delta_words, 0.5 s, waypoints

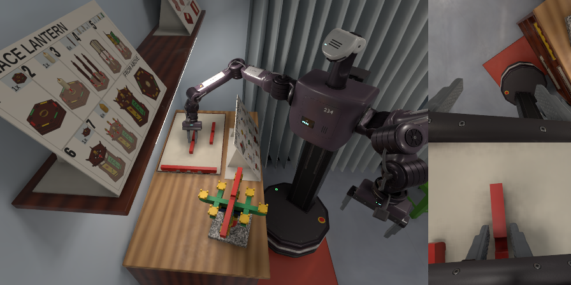R -158 959 1013, -4 91 -42, -100 0 9, 30. L 413 627 324, 0 100 -1, -70 1 71, 110. Base. Camera 1806, -2 69 72, 100 3 0

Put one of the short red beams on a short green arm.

R down 7 tipaway 0 close 30 L right 0 tipaway 0 B500500500
